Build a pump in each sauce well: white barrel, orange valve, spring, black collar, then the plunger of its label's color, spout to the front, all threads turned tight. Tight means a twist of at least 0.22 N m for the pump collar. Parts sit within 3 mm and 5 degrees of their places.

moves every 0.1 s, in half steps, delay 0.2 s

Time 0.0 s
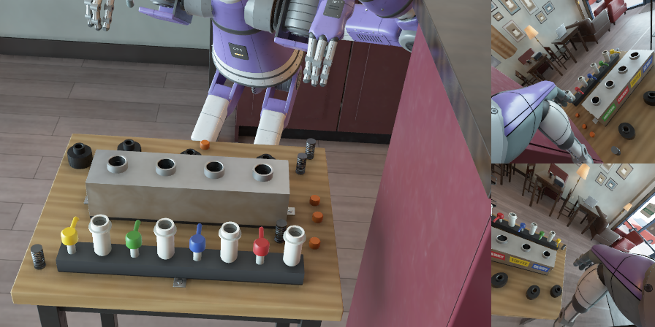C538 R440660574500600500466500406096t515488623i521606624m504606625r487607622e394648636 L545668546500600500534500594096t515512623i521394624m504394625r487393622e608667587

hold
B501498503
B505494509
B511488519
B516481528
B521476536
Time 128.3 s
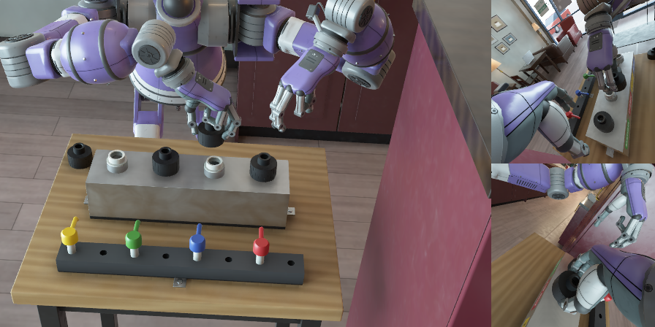C538 R493695519500600501600500492046t515517624i524579626m506577625r489543556e402670539 L532678514500600500571500570071t516497625i523410626m507410626r490460566e577682574

Rt501516497
Rm500493498
Rt501515498i499492499
R500504500
R500518497t501516497
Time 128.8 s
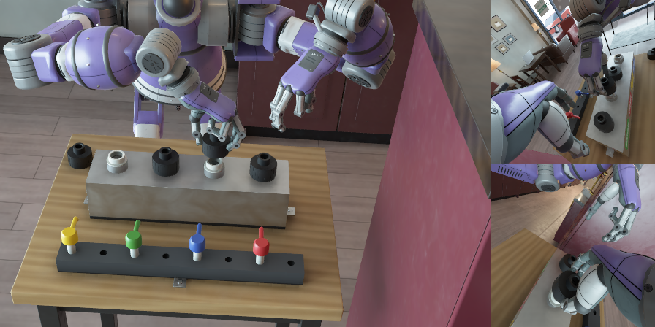C538 R495697516500600500599500490046t515516624i525579626m506577625r489543556e403670538 L532678514500600500571501570071t516497625i523410626m507410626r490460566e577682574

R498534493t501517497i498491499
R496540495m500492499
R498538499t501517497
R500532500t501518497m500492498
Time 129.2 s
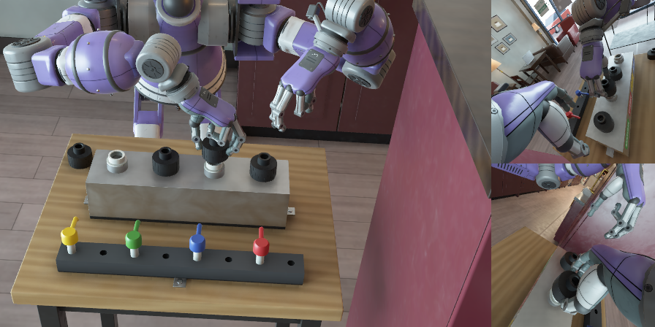C538 R494701515500600500599500490046t515516624i524579626m506577625r489543556e402673538 L532678514500600500571501570071t516497625i523410626m507410626r490460566e577682574

R502522501500508500500
R499512502500542500500
R498504503500578500500e482460511
R498502503500598500500
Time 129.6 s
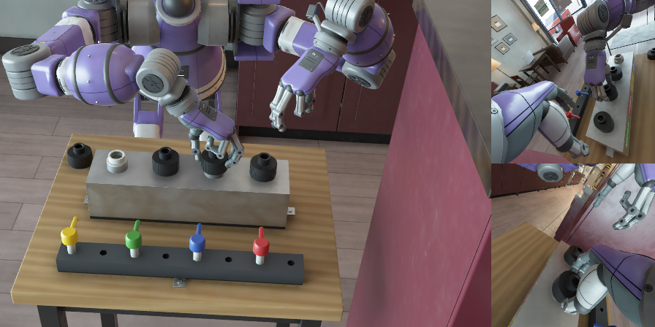C538 R494707515500600500599500485046t514516624i524579626m506576625r489543556e401674538 L532678514500600500571501570071t516497625i523410626m507410626r490460566e577682574

R499502504501604498500
R500502503501582498500e528458503
R502502501500540500500
R500502500500512500500
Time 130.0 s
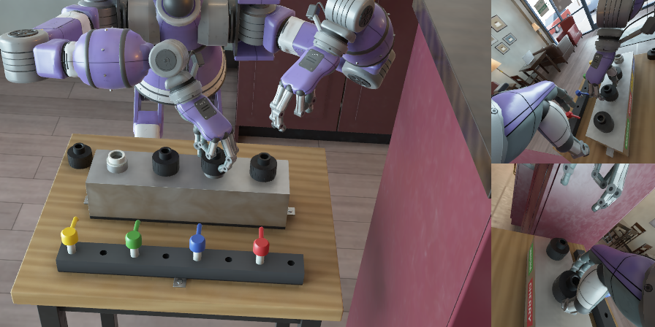C538 R494707515500600500567500425046t513517624i524579626m506577625r489543556e403664540 L532678514500600500571501570071t516497625i523410626m507410626r490460566e577682574

Rt504517497
hold
hold
R503500500t501509499i500495499m500496499
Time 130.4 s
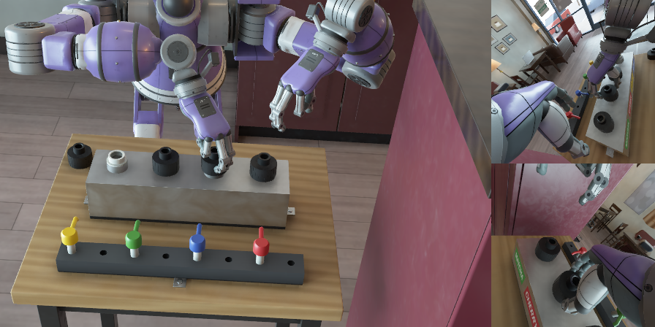C538 R494707515500600500558499419046t514517624i524579626m506577625r489543556e403663540 L532678514500600500571501570071t516497625i523410626m507410626r490460566e577682574

Rt499500500i500499500m500500501 L500500500
R502500501t499499500i500501500m500501500
R502496501t500499500i500502500m500502500
R504478501t500499500i500503500m500503500
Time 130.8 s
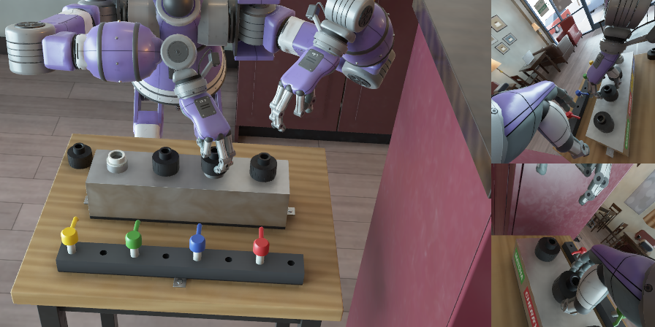C538 R494707515500600500558500419049t514514624i524580626m505578626r489543556e404663540 L532678514500600500571501570071t516497625i523410626m507410626r490460566e577682574

R508462493t500498500i500503500m500503500
R503472465t501493500i500506500m500506500r500499504
R496496438t501494500i500503500m501505500r500499505
R495512456t501496500r500499505
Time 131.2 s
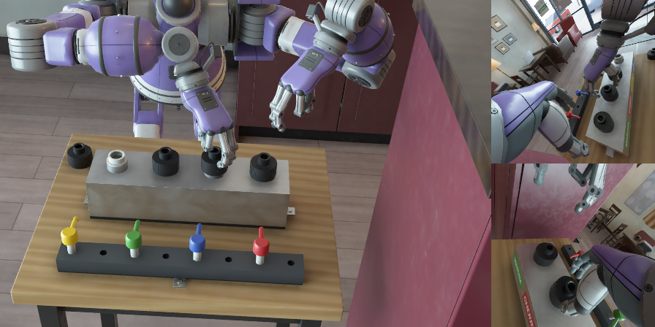C538 R495702513500600499558499419056t514512624i524584626m505582625r489543556e405662540 L532678515500600499571501570071t516497625i523410626m507410626r490460566e577682574

R501514496r501499505
R516510532m500501500r501499505
R533512544e526488499
R552512528t503500500
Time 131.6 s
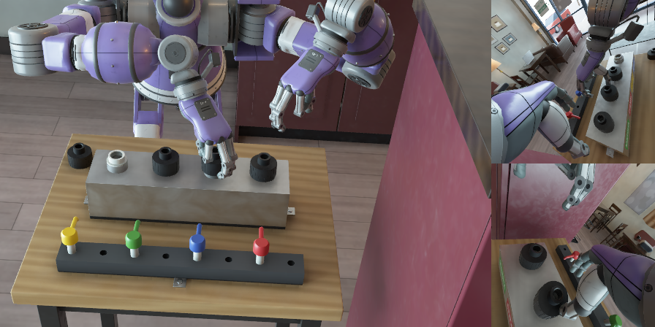C538 R495703509500600500558500419062t512508624i524585626m506585625r490541563e406663539 L532678515500600499571501570071t516497625i523410626m507410626r490460566e577682574

R556512498500500500500t504500501r500499501
R545510469t505501501
R523510448t505504501
R488510445t504506500
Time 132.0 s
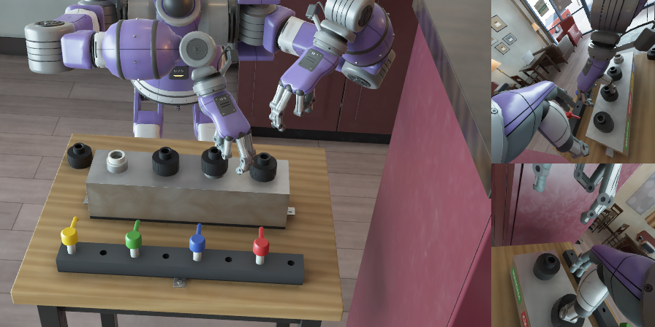C538 R505704510500600501559501419067t514503624i524585626m506586625r490540566e416662538 L532678515500600499571501570071t516497625i523410626m507410626r490460566e577682574

R457510457t501508500
R442510488t497509500e448504504
R443512518e440500508
R463512544t491499500e451496509
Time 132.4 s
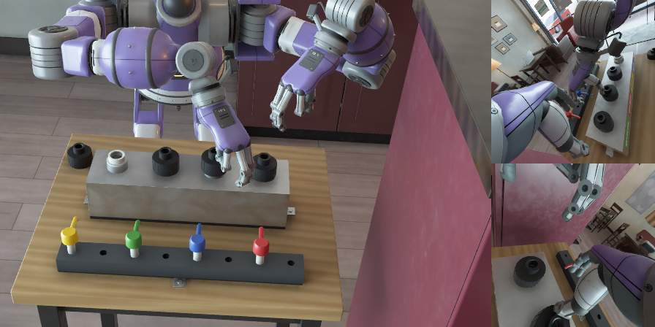C538 R500704502500600501558501419057t523513624i524585626m506586625r490540566e412664538 L532678514500600499571501570071t516497625i523410626m507410626r490460566e577682574

R489512559t493493500
R526512553t496490501
R551512535t502486501
R560510502t508489501
